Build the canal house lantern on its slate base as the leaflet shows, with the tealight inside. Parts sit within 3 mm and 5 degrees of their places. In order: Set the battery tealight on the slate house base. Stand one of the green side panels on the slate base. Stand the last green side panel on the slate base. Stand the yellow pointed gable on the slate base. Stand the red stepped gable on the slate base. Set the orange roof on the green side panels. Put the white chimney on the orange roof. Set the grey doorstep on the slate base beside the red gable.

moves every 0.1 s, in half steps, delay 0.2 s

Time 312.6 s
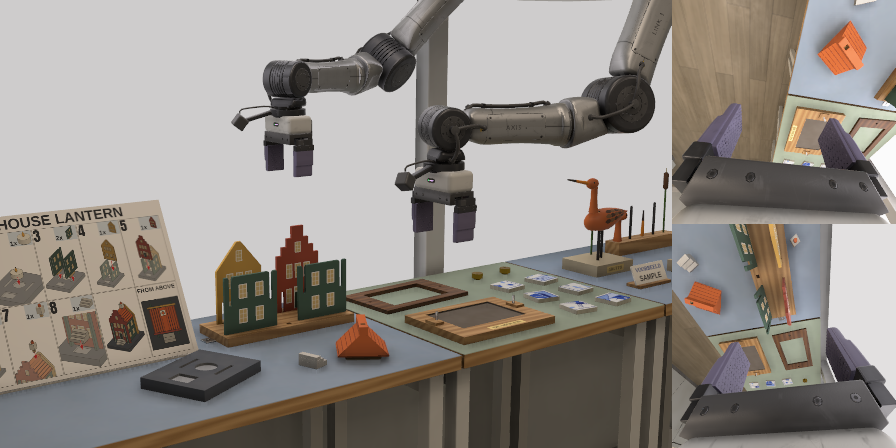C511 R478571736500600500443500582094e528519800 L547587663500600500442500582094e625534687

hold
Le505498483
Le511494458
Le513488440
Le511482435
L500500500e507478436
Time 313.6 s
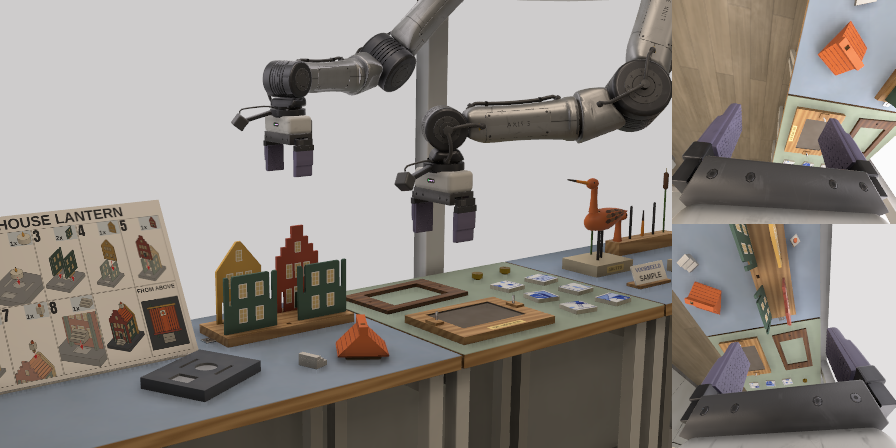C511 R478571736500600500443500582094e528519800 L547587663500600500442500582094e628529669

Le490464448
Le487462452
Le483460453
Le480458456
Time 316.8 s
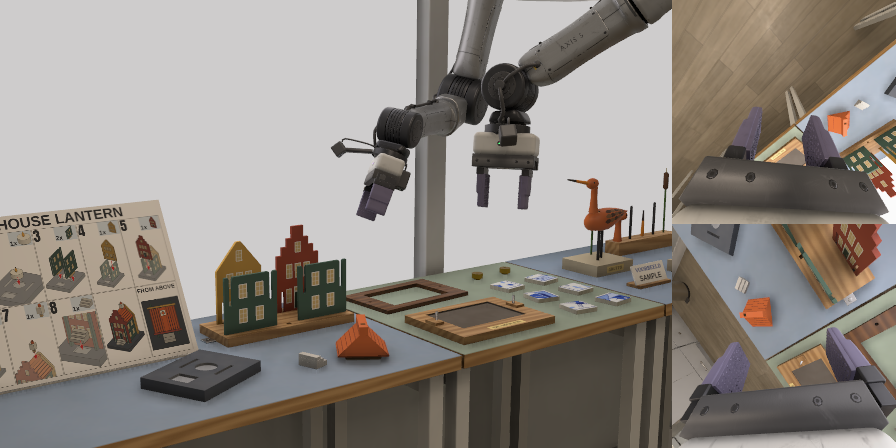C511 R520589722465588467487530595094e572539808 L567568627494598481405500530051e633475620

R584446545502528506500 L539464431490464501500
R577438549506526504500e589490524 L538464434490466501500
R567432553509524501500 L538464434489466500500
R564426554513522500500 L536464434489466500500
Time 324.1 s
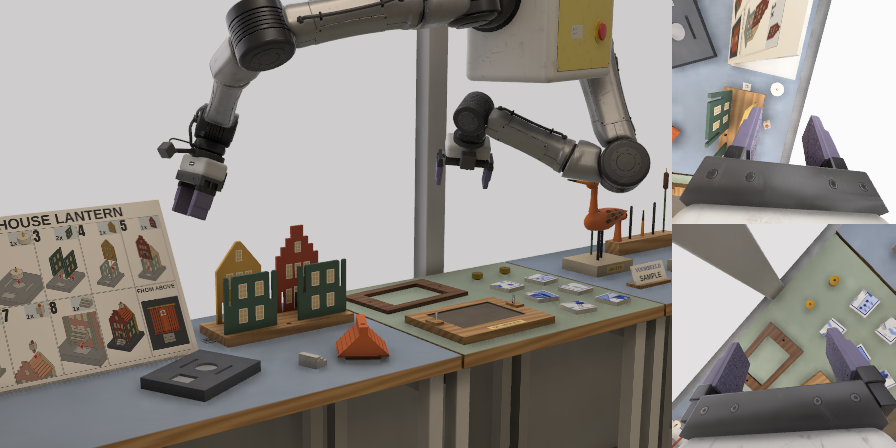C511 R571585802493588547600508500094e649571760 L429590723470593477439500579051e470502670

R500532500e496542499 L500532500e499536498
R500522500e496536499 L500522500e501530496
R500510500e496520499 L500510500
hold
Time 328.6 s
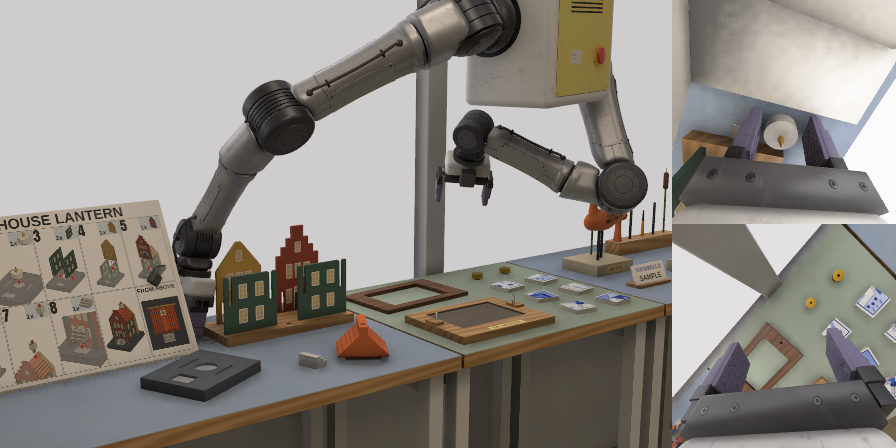C511 R571595802493588547600508500094e649582760 L428644706484598486434500575051e477538677

L500500500500500500460
L500500500500500500460
L500500500500500500461
hold
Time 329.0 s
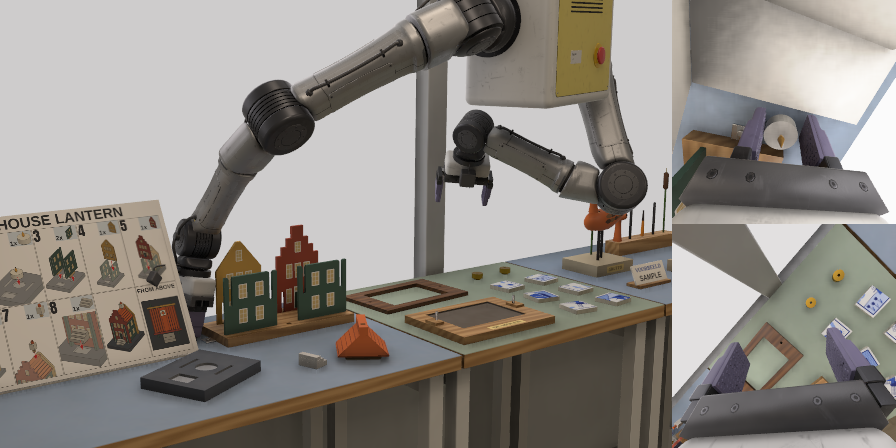C511 R571595802493588547600508500094e649582760 L428644705484598486434500575043e477538676

hold
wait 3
L503484503500504500500
L506468506498506501500
L505460507499506503500e489464481
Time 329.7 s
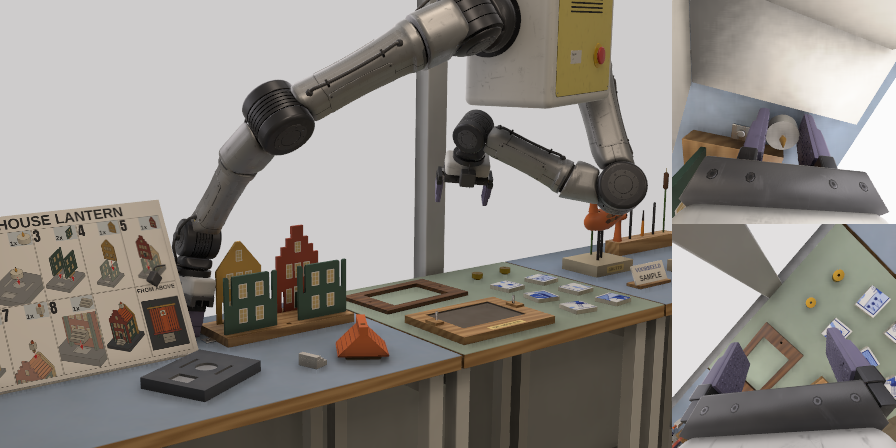C511 R571595802493588547600508500094e649582760 L428644706484598486434500576036e477538676

L506458511499506503500
L505450513
L505442513
L507434513
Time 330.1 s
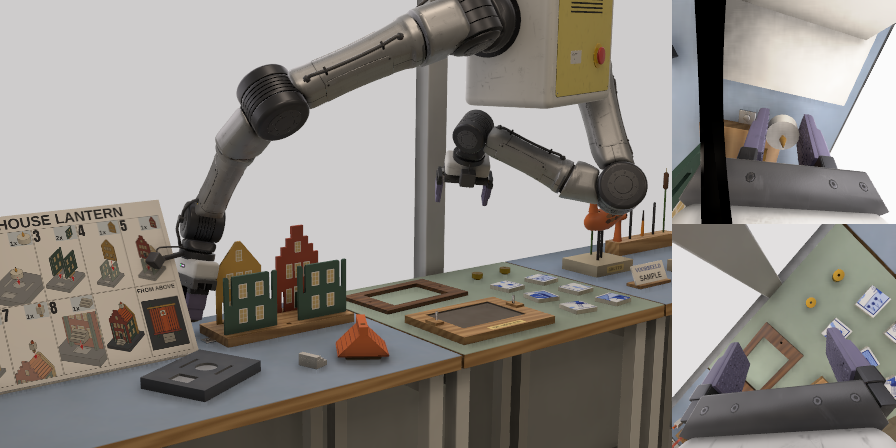C511 R571595802493588547600508500094e649583760 L429635708482597486438500579036e475531672

L509426514
L513418512e499452466
L517412507e500448464
L523428488
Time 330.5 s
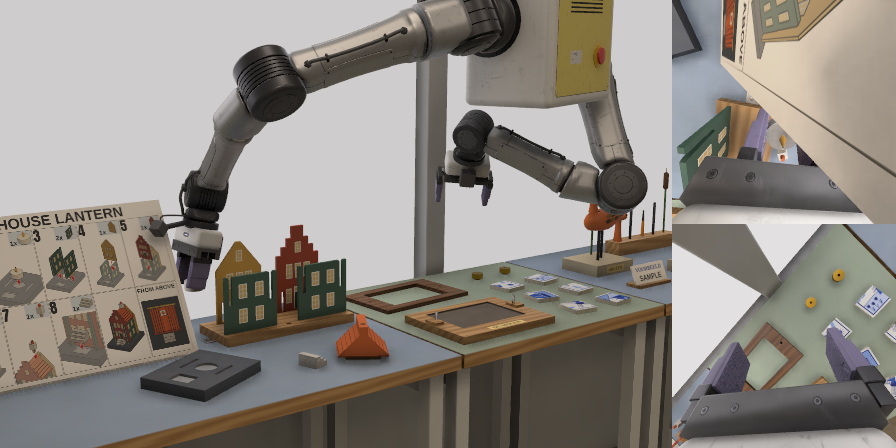C511 R571595802493588547600508500094e649583760 L431619711482597486438500579036e474523666

L530452464
L537476438
L541494418
L539506408499498498500
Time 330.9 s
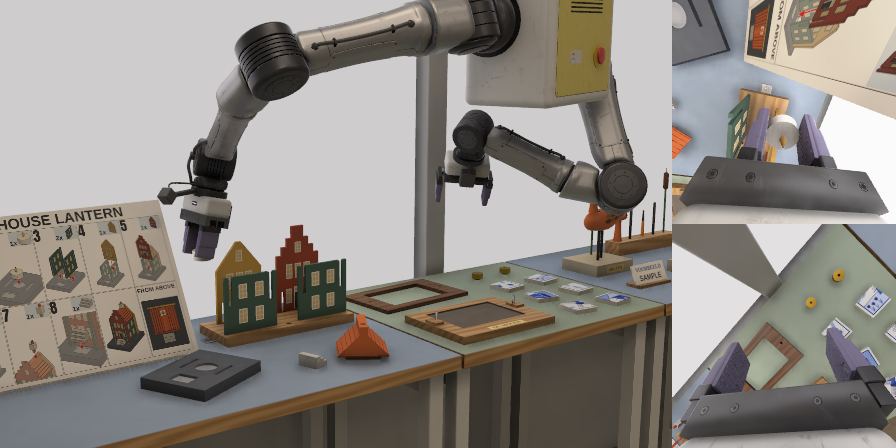C511 R571595802493588547600508500094e649582760 L436606708482597486438500578036e476513656

L536514404
L528526405500498500500
L521538408500498500500
L509550412502496499500
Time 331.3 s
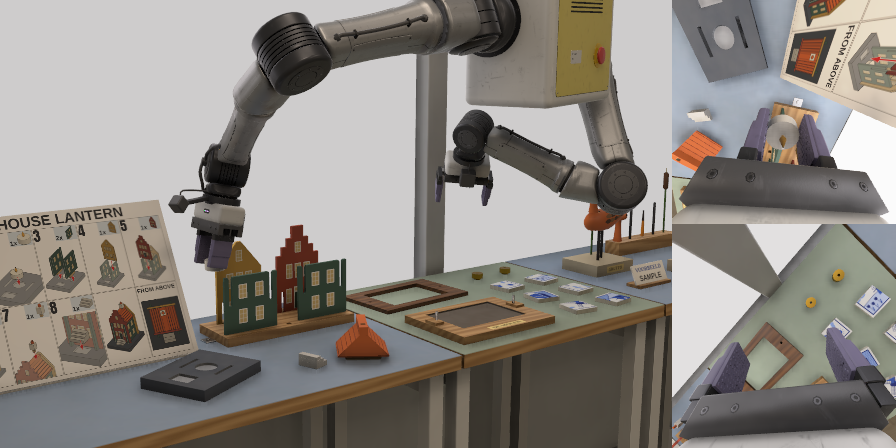C511 R571595802493588547600508500094e649582760 L445607686482597486437500578036e485510640

L502560416
L497566420500498500500
L495568425499498498500e492518513
L492564431
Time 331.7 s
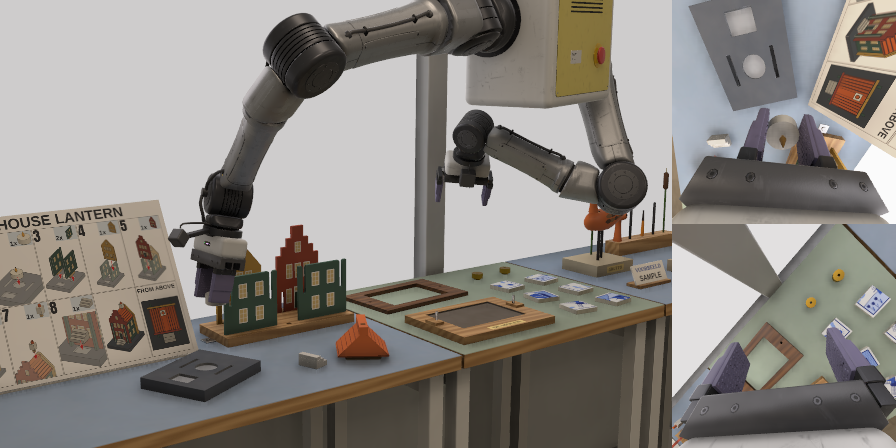C511 R571595802493588547600508500094e649582760 L447619667483598486436500577036e490511634

L490556436500498500500
L496546446500498500500
L497534463
L498518482
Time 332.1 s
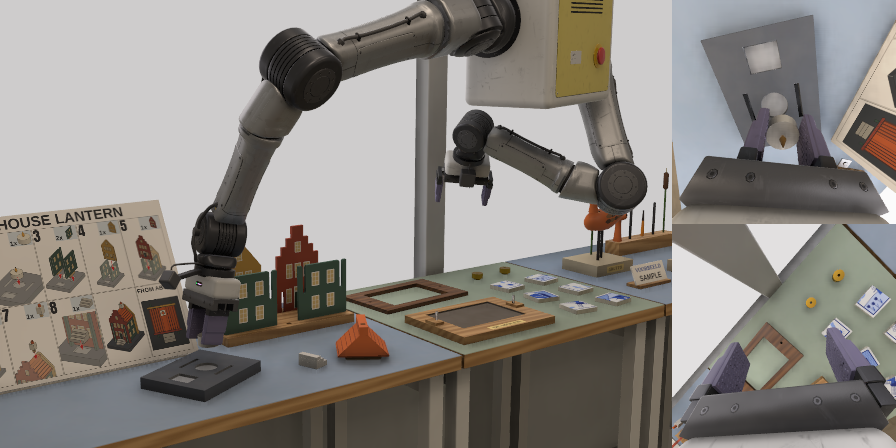C511 R571595802493588547600508500094e649583760 L445632652484598486435500576036e488516638

L498504494
hold
hold
L501508502
L498516501
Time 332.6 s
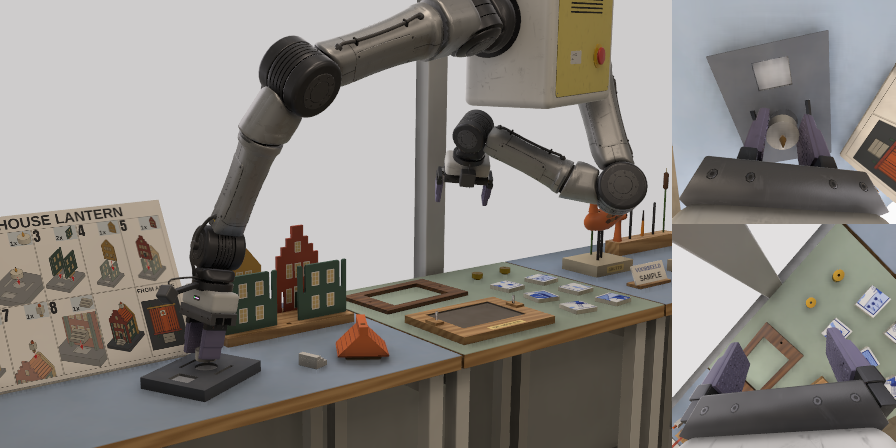C511 R571595802493588547600508500094e649583760 L445636648484598486434500576036e488519639

L498518501
L500514500
L500512500
L500510500
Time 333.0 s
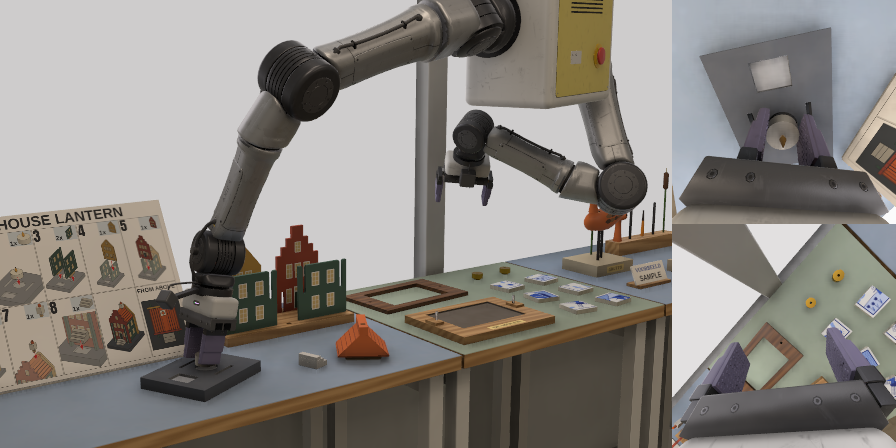C511 R571595802493588547600508500094e649583760 L445638649484598486434500576036e487521641

hold
hold
L500502500500498500513
hold
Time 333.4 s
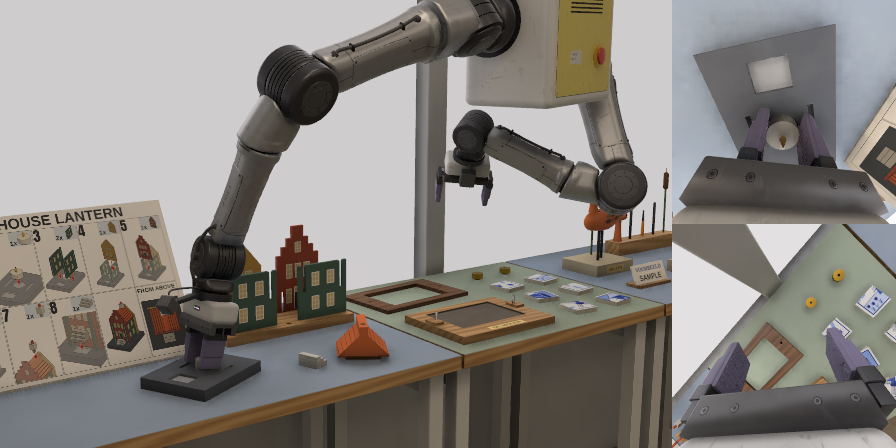C511 R571595802493588547600508500094e649583760 L445640649484598486434500576036e487522642

hold
hold
hold
hold
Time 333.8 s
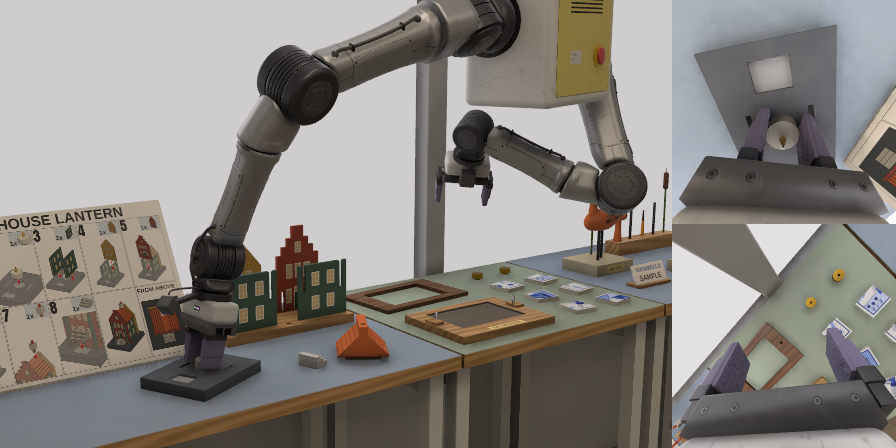C511 R571595802493588547600508500094e649583760 L445640649484598486434500575036e487522642

hold
hold
hold
L500484500
L501462502498500501496
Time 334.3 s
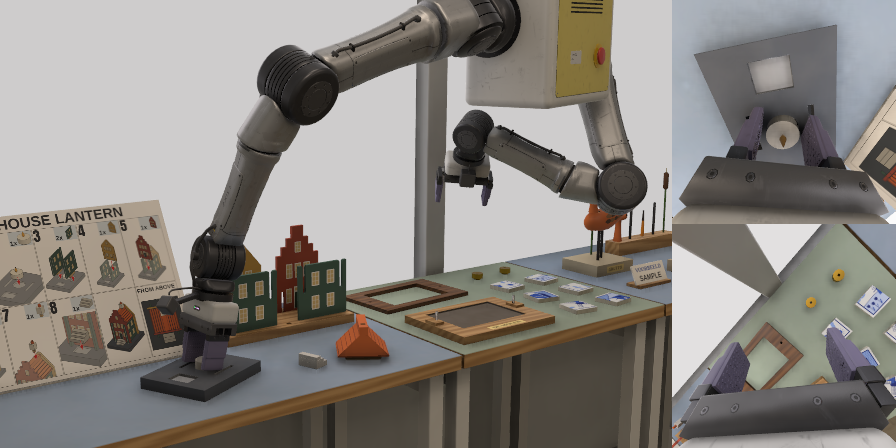C511 R571595802493588547600508500094e649583760 L445640649484598486434500575049e487522642

L505440513
L513432531500502500490
L521434554503502497500
L527442569504502494494
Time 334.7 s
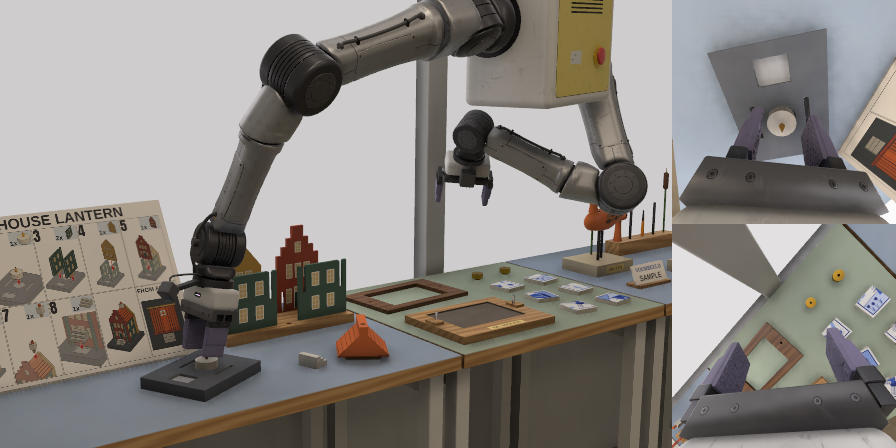C511 R571595802493588547600508500094e649583760 L445632650484598485434500575046e489517637

L525448582506504494500
L524454587507506491500
L523460589507506491500e489490510
L522462592507504491500e484494516
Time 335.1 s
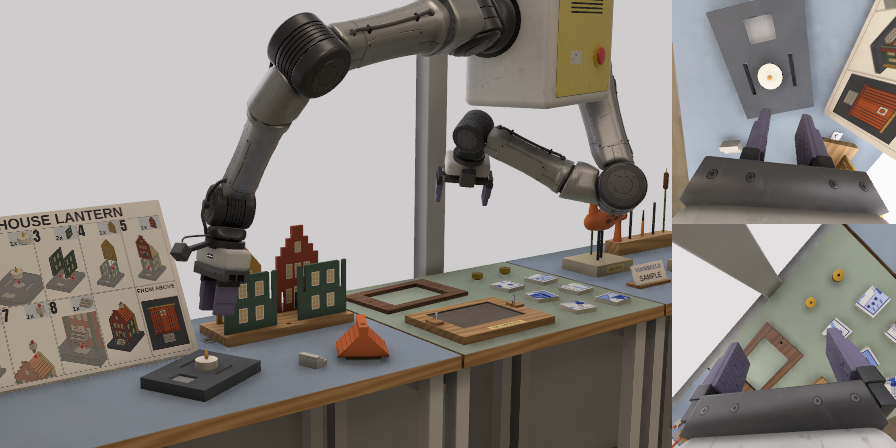C511 R571595802493588547600508500094e649583760 L450621662486598488435500576033e492510632

L523466594507504491500e480500522
L524474591507506489497e479504524
L521486590507506491500e472508535
L521500584506504492500
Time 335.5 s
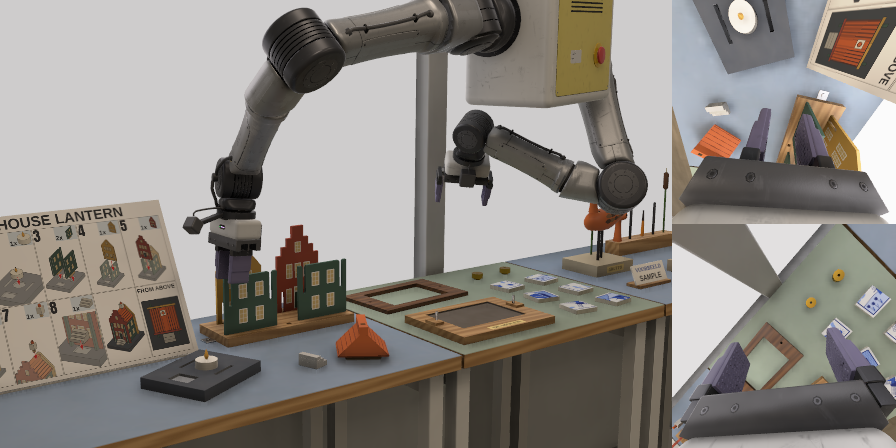C511 R571595802493588547600508500094e649582760 L455611684493600494438500579033e489509635

L520512567504504494500
L516518545504502494500
L508512523
hold
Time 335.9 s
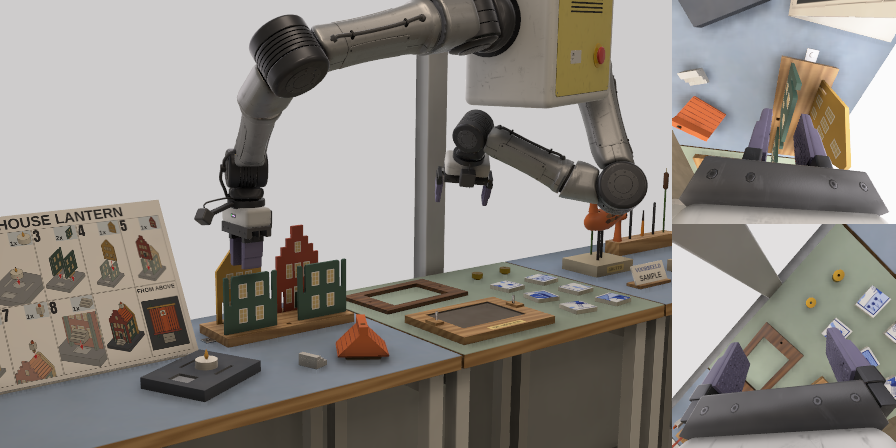C511 R571595802493588547600508500094e649582760 L460610702498600499442500581030e483512643

hold
hold
hold
hold
L499516498
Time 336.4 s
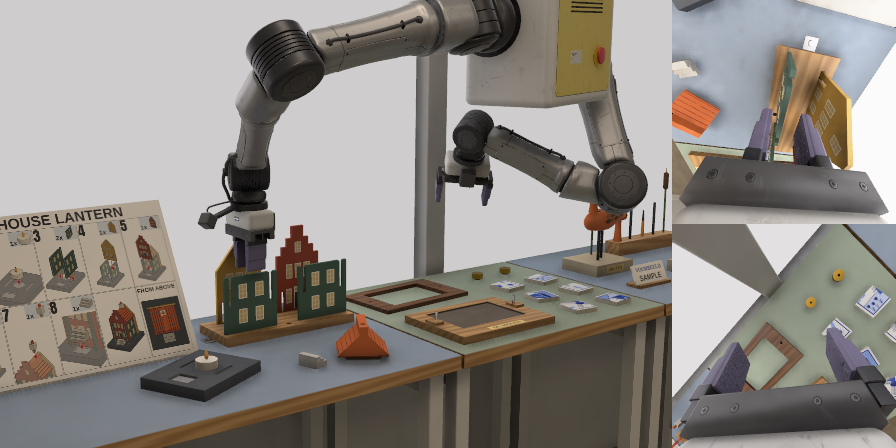C511 R571595802493588547600508500094e649582760 L461611704500600500442500581030e482513645

L499534498
L499546498
L499548498
L499542498
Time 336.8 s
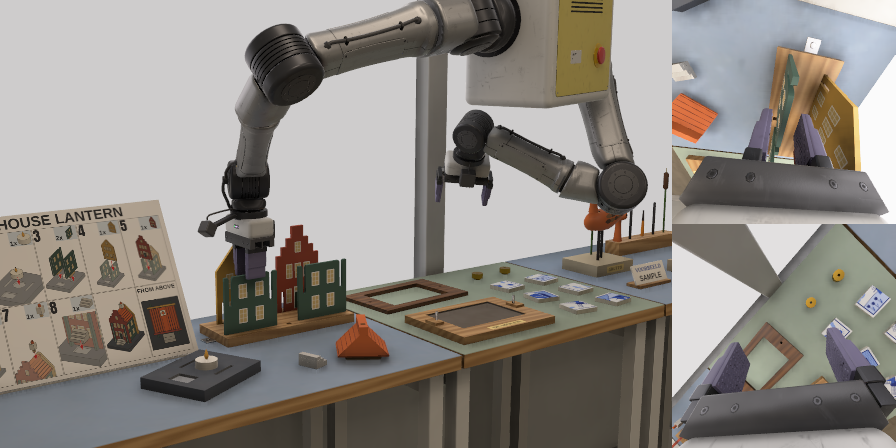C511 R571595802493588547600508500094e649582760 L461615704500600500442500581030e482515646

L499532498
L499518498
hold
hold
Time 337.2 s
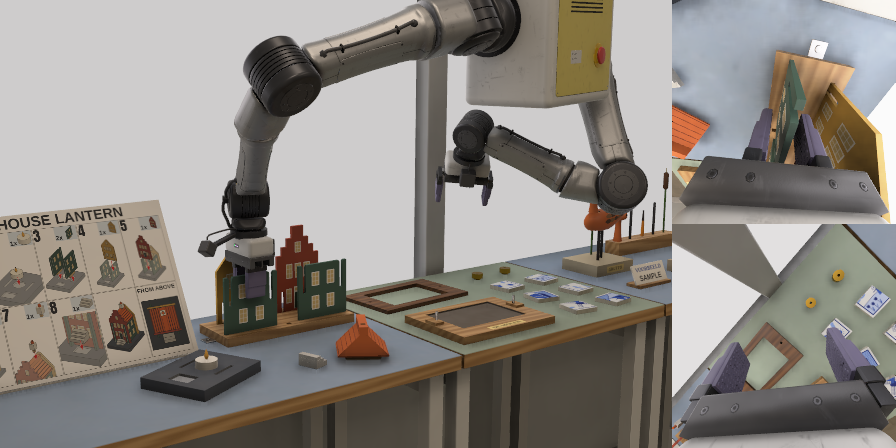C511 R571595802493588547600508500094e649582760 L461625704500600500442500581030e480519650

L498498501500500500471
hold
L500500500
hold
hold
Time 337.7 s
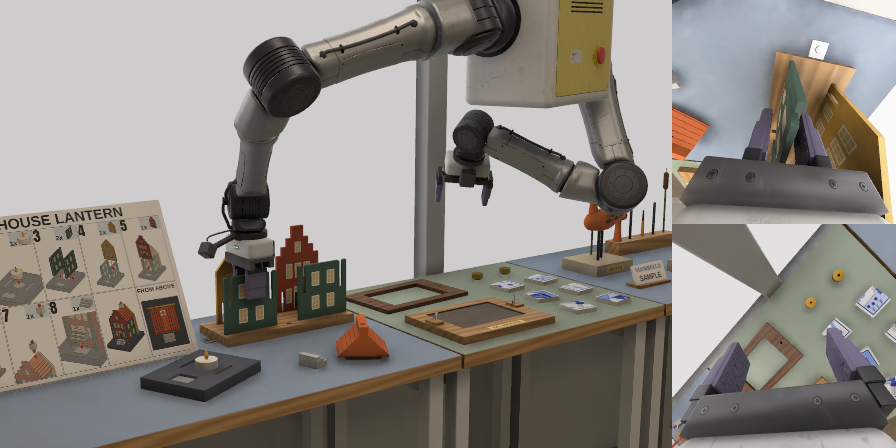C511 R571595802493588547600508500094e649582760 L460625704500600500442500581030e480520650

hold
hold
hold
hold
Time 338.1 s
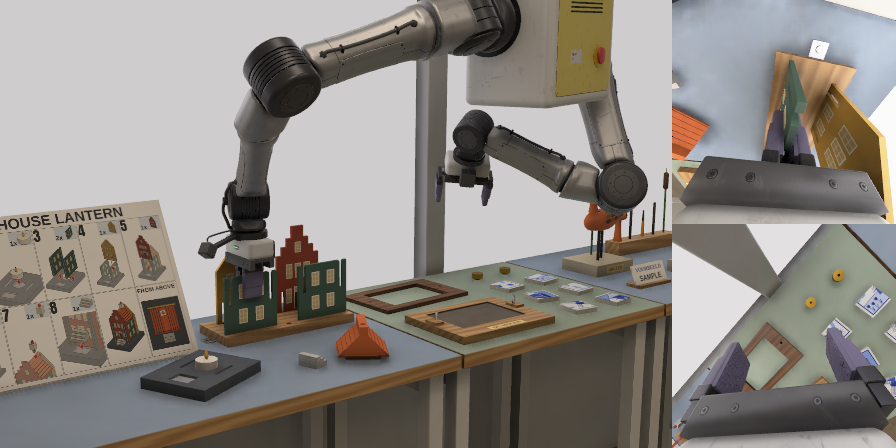C511 R571595802493588547600508500094e649582760 L461625704500600500442500581006e480520650

hold
L500478500
L499456498
L490446482500494500500
L480446461500486500500
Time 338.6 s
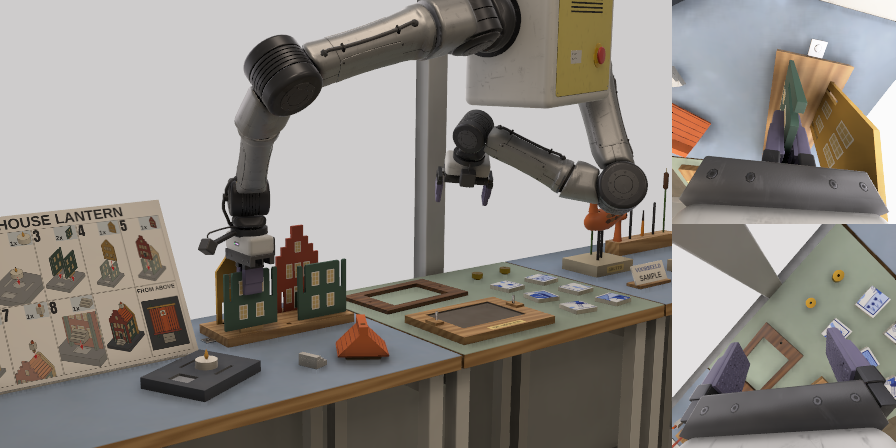C511 R571595802493588547600508500094e649582760 L461622704500600500442500581006e481519650

L465456436500480500500e523464456
L454472419500476500500e524470460
L449488410500476500500e522480467
L448500406500476500500
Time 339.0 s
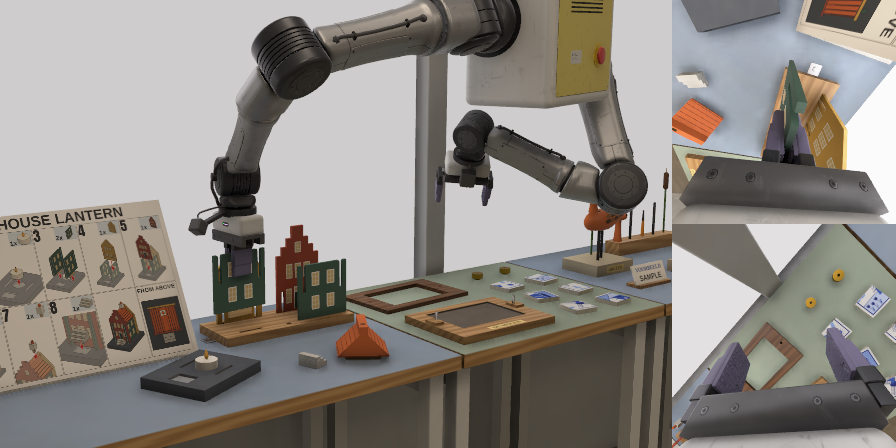C511 R571595802493588547600508500094e649582760 L456612696500600500435500576006e485512641

L450506405500476500500
L452510405498476501500
L459518406498476501500
L470522415500478500500
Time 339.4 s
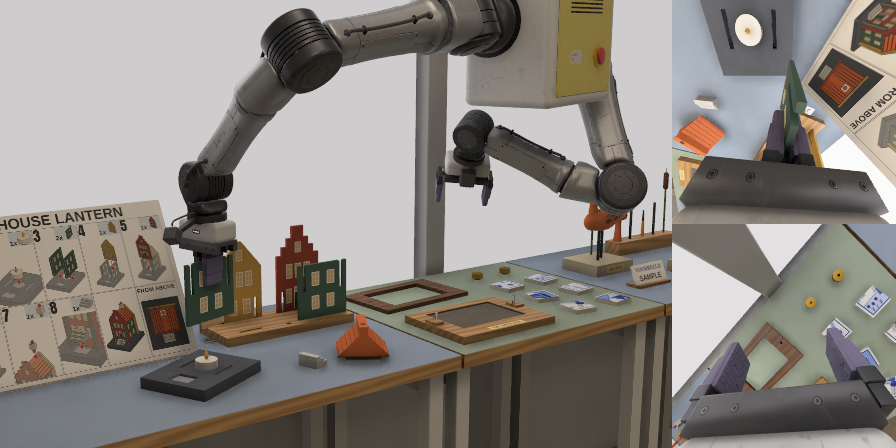C511 R571595802493588547600508500094e649583760 L444611673500600500420500560006e489509635

L485524433501484502500
L496524453499488503500
L500516477
L500504494500498500500
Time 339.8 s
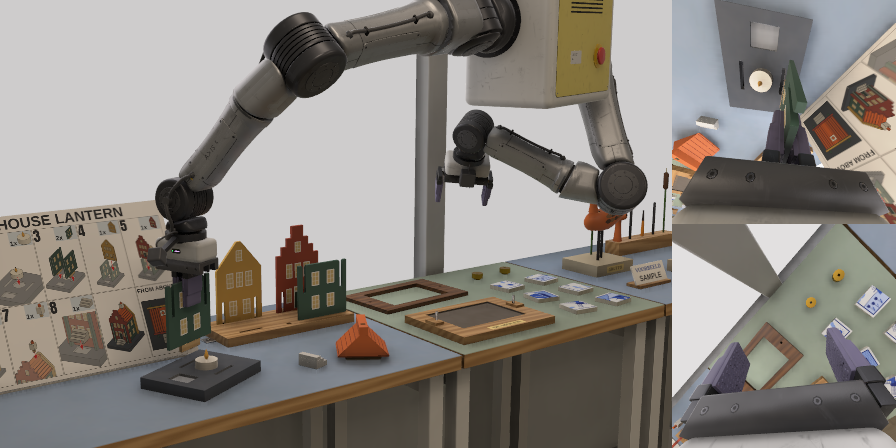C511 R571595802493588547600508500094e649583760 L438616656500600500412500548006e490510634

hold
hold
L501508502
L501516502
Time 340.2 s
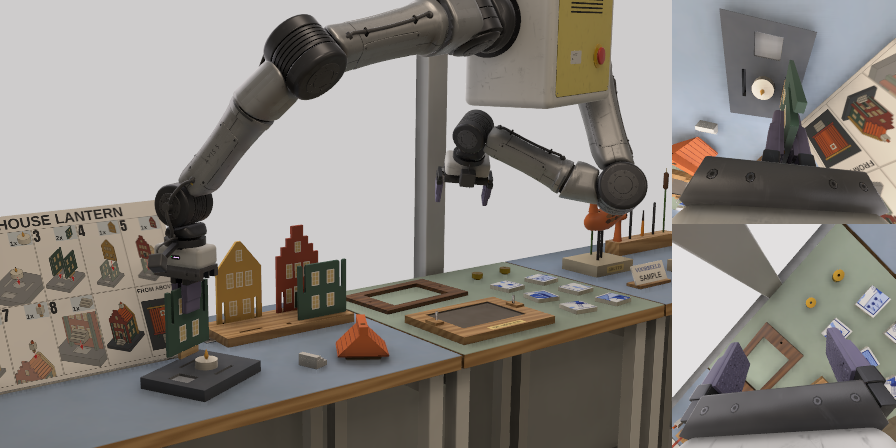C511 R571595802493588547600508500094e649583760 L438618654500600500411500546006e490511634

L501516502
L500514500
L499514498
L500516500
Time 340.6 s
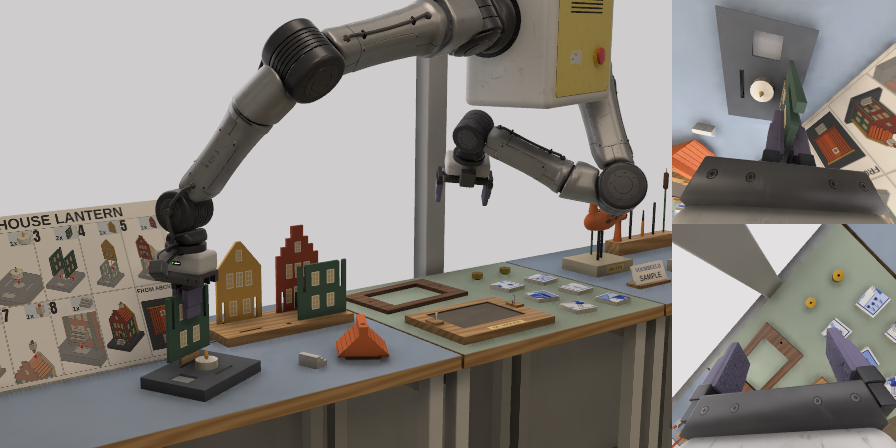C511 R571595802493588547600508500094e649583760 L439620654500600500411500546006e490513635

L500516500
L500514500
L500508500
hold
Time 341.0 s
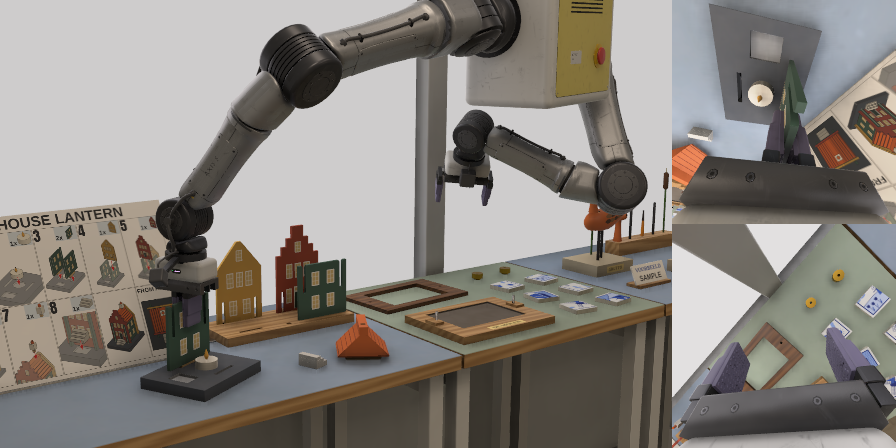C511 R571595802493588547600508500094e649583760 L439624654500600500411500547006e489515637

hold
L500502500500500500519
hold
hold
hold
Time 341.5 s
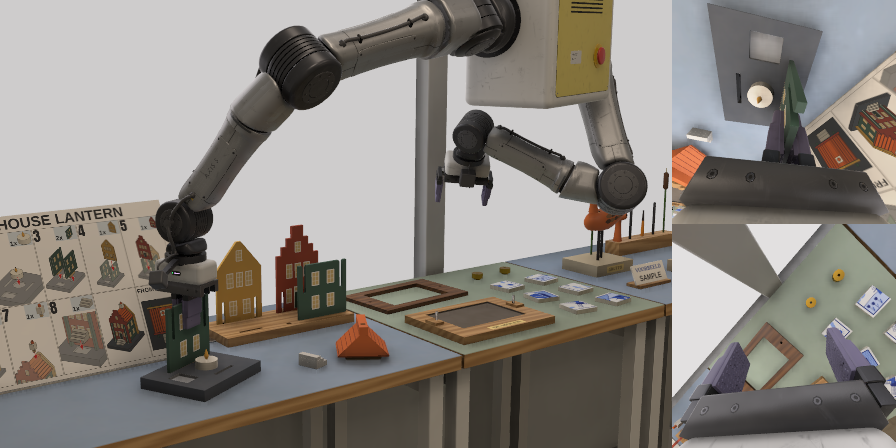C511 R571595802493588547600508500094e649583760 L439624654500600500411500546006e488515638

hold
hold
hold
hold
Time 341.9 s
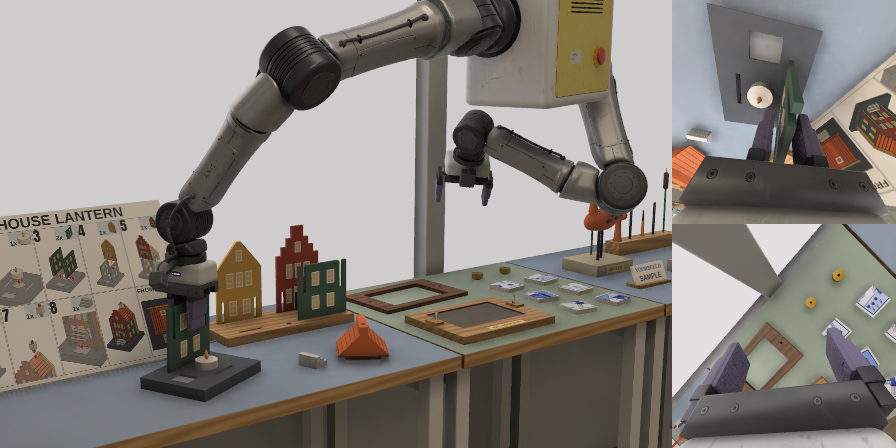C511 R571595802493588547600508500094e649583760 L439625654500600500411500546025e488515638

L500478500
L500456500
L500440500
L505436509
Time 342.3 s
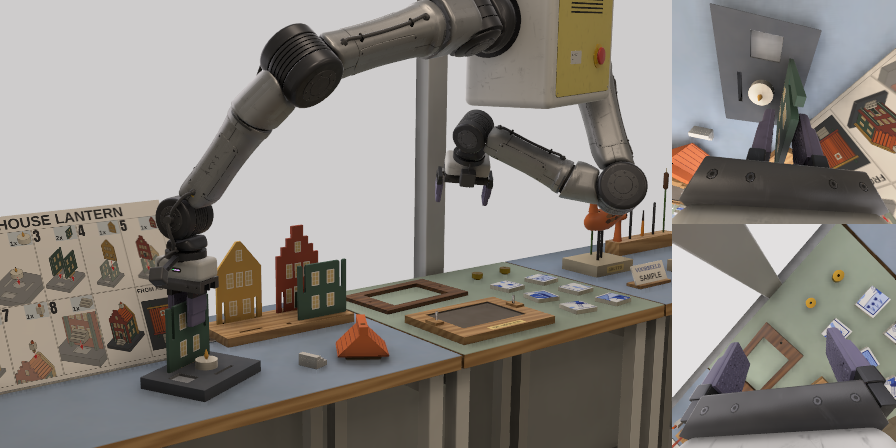C511 R571595802493588547600508500094e649583760 L439622655500600500411500546025e489514637

L515446531
L526464555499502498503
L536482577
L545492590500502500500
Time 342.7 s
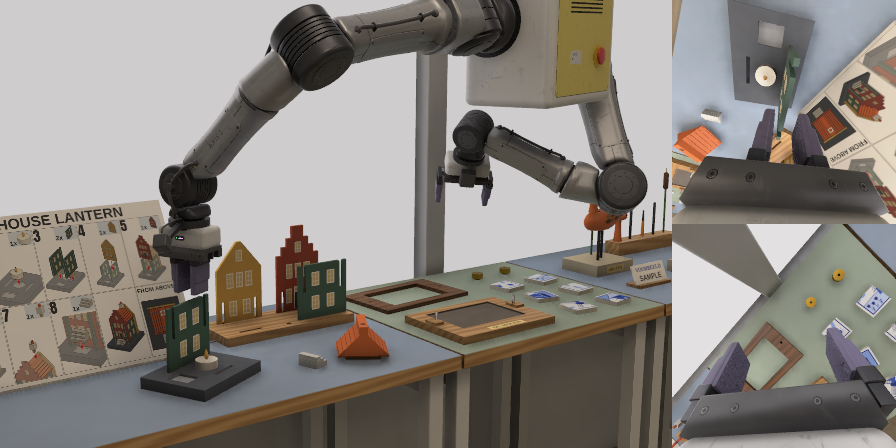C511 R571595801493588547600508500094e649583760 L441609659499600500412500547025e493508630

L553498591500506500500e488500513
L558502588502510499505e484500516
L562500586502514499500
L565500583500516500500
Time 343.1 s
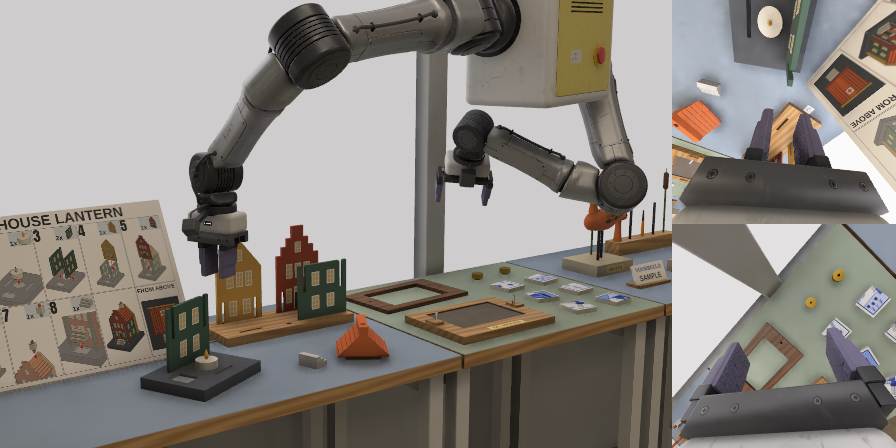C511 R571595802493588547600508500094e649582760 L451607678500600500413500550030e492507631

L569500582500518500500
L568500580500518500500
L567500580499518498500
L567500580499520498500e469520545
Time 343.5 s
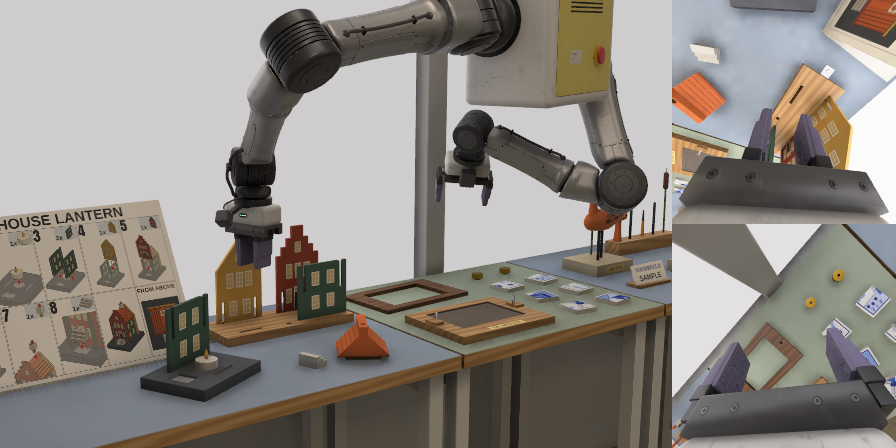C511 R571595802493588547600508500094e649582760 L464607694499600500419500559030e489509636

L567502580502520499500e467520552
L568504580502520499500
L569508575500520500500
L564512568500518500500
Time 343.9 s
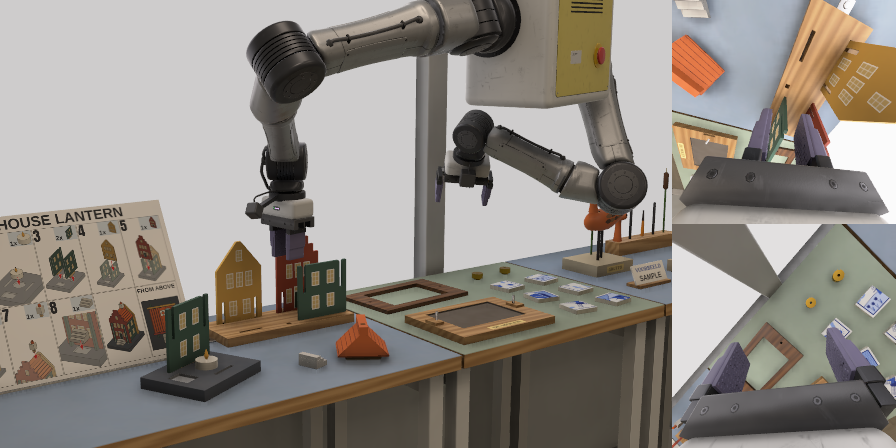C511 R571595802493588547600508500094e649583760 L480608713500600500430500571030e482513645

L552516552500514500500
L538516535500510500500
L521510516499506498500
L506504504
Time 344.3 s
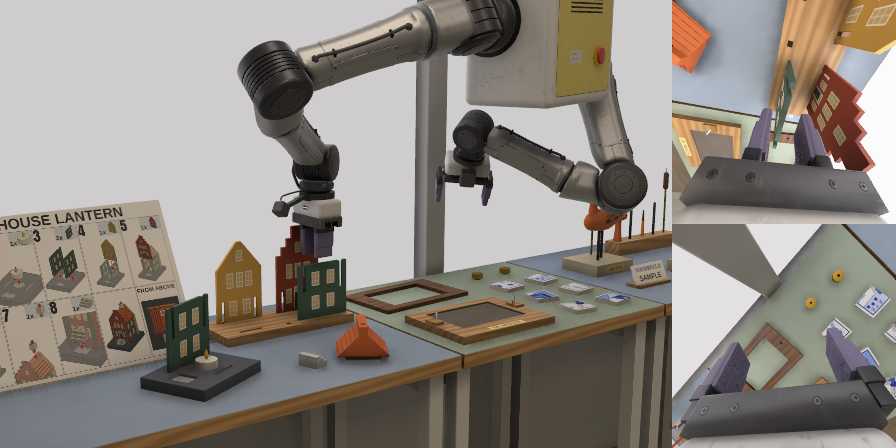C511 R571595802493588547600508500094e649582760 L493610727499600500439500579030e477521657

hold
hold
L500516500e498502505
L499534498e497510516
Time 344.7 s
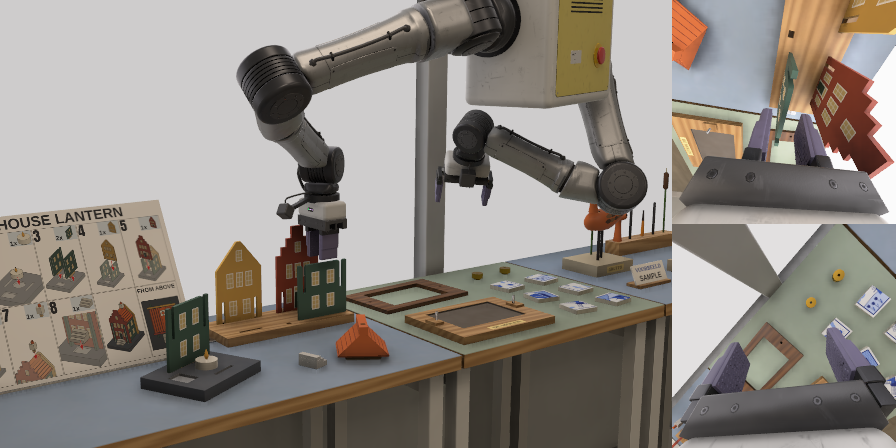C511 R571595802493588547600508500094e649582760 L494611728500600500441500581030e476523660

L499544498501502502500
L499548498
L499542498502502499500
L497532499
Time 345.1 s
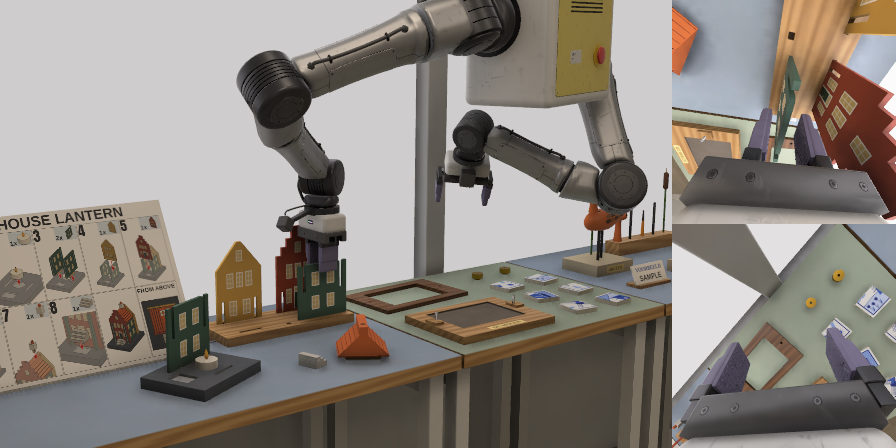C511 R571595802493588547600508500094e649582760 L494619728500600500441500581030e476525663

L497518499
L500506500
hold
L500500500500500500470
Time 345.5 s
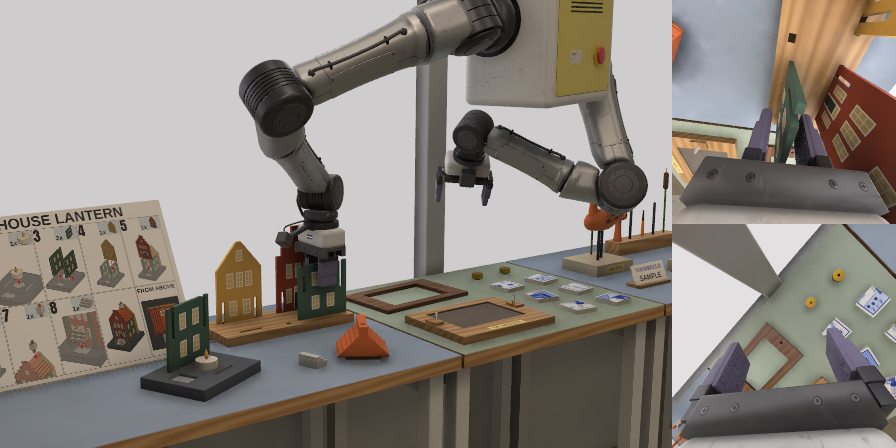C511 R571595802493588547600508500094e649582760 L494625727500600500442500581030e477529664

L500500500
hold
hold
hold
hold
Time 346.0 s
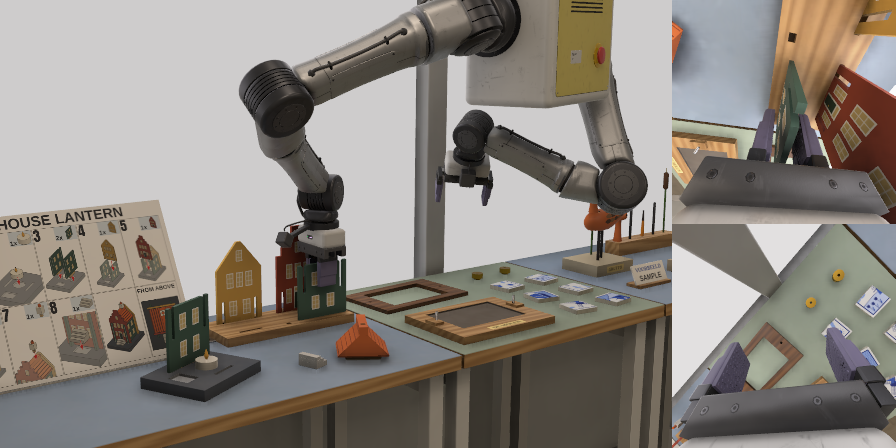C511 R571595802493588547600508500094e649582760 L494625727500600500442500581020e477529664

hold
hold
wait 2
L500478500
L499456496
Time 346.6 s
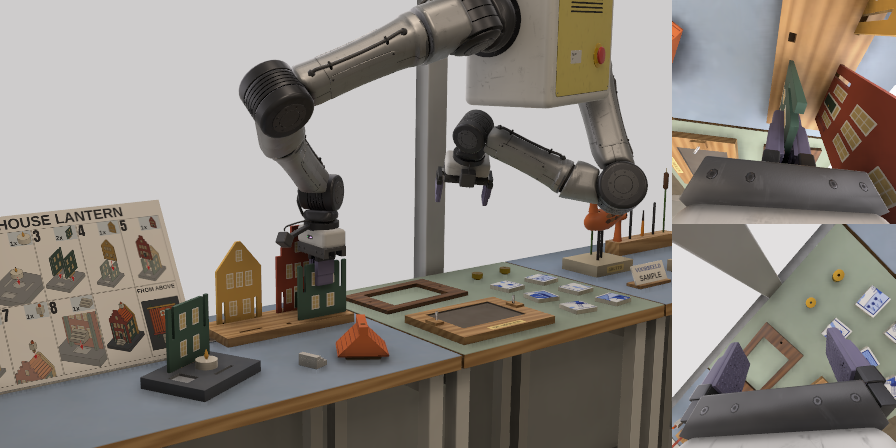C511 R571595802493588547600508500094e649582760 L494625727500600500442500581006e477529664

L491446482500492500500
L482448462500484500500
L470460434500482500500e520452431
L460474412500482500500
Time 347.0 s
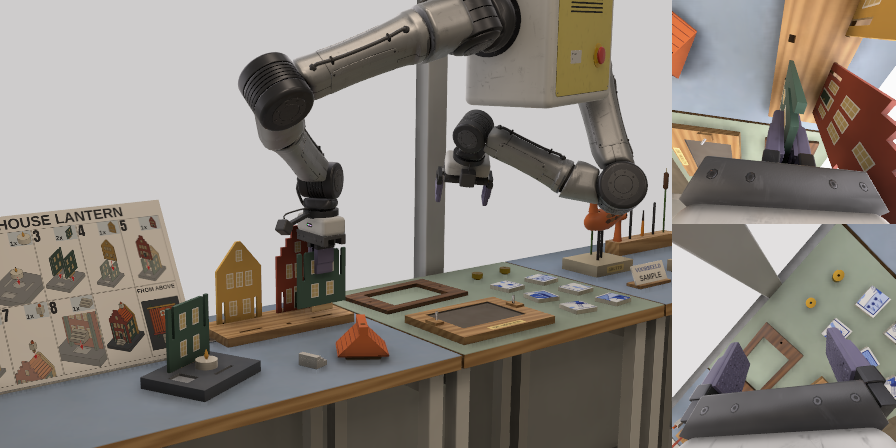C511 R571595802493588547600508500094e649582760 L494619727500600501441499581006e477525660

L457488401500484500500
L458500400498486501500
L458506400498488501500
L458508400500490500500
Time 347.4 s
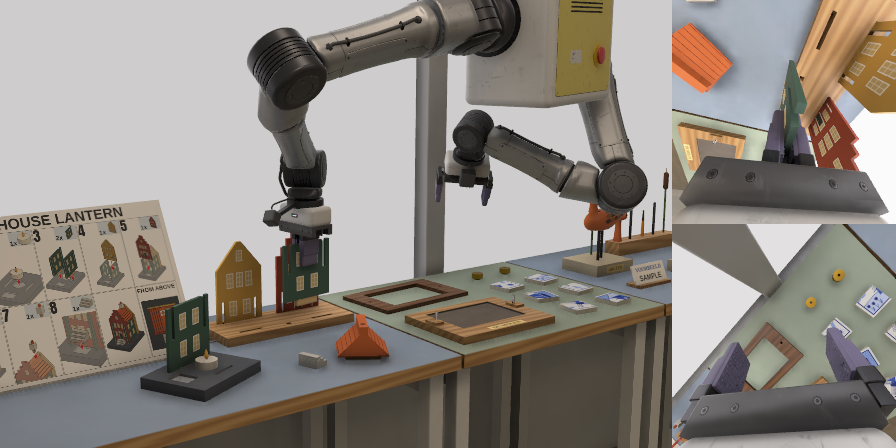C511 R571595802493588547600508500094e649582760 L486611708500600501430499571006e484515643

L460508399500490500500
L462508399500490500500
L460508399500490500500
L460506398500490500500
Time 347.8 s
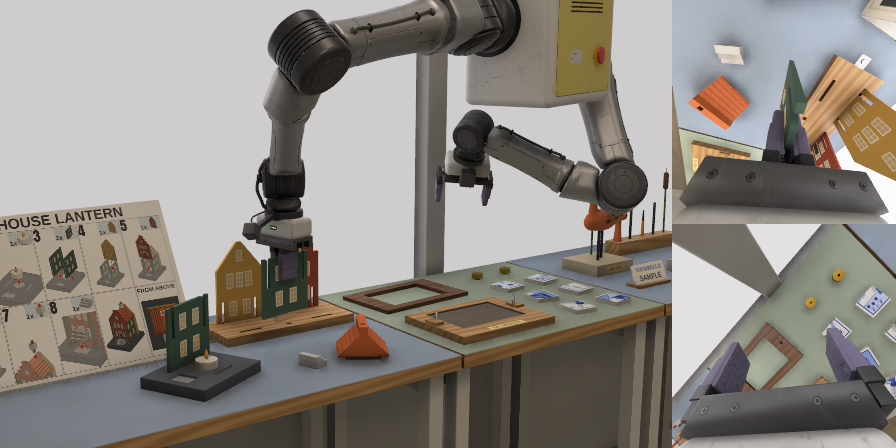C511 R571595802493588547600508500094e649582760 L478612689500600500425500566006e493509631

L458506400498488501500
L457506403498486501500
L452510411500484500500
L445512422500484500500
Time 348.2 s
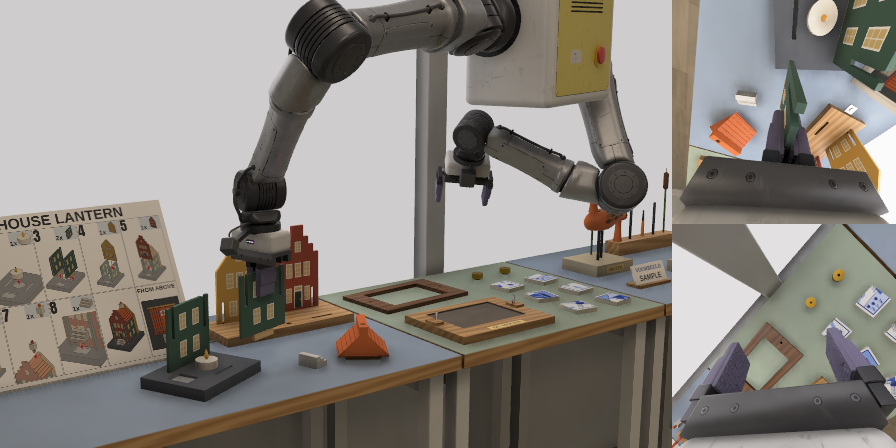C511 R571595802493588547600508500094e649582760 L469614667500600500420500560006e500504624

L451514445500486500500
L462514469498490501500
L479508488498494501500
L493502498
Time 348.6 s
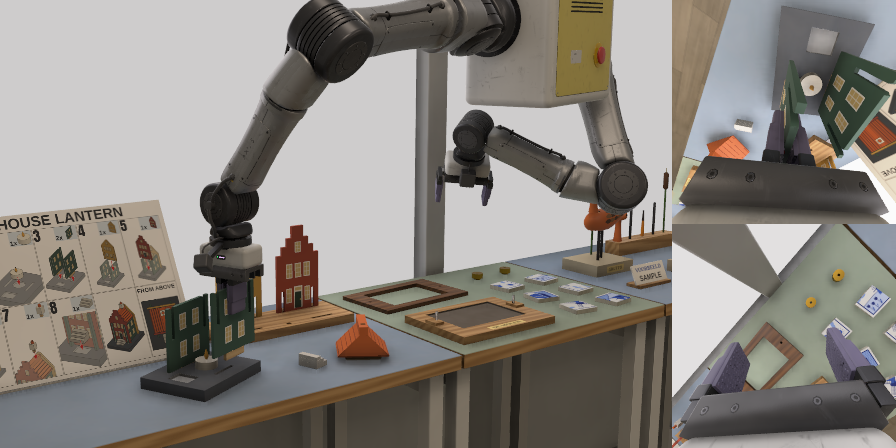C511 R571595802493588547600508500094e649582760 L457617648500600500413500549006e500505624

L499500498
hold
hold
L499506503
